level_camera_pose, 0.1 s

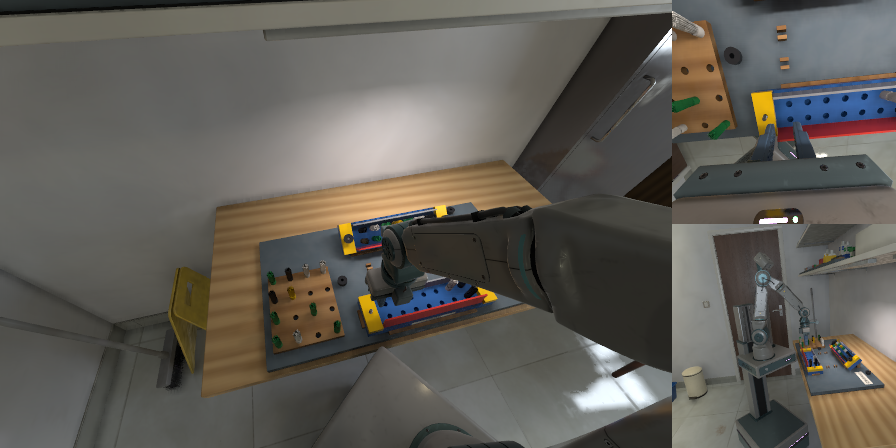R 120 552 235, 1 100 0, 97 -1 23, 25. Base. Head 40 50. Camera 671, 0 77 64, 100 0 0
R530638309501600500597499523025 B500500500 E500500

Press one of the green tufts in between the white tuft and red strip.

R517639304500600500597500523025
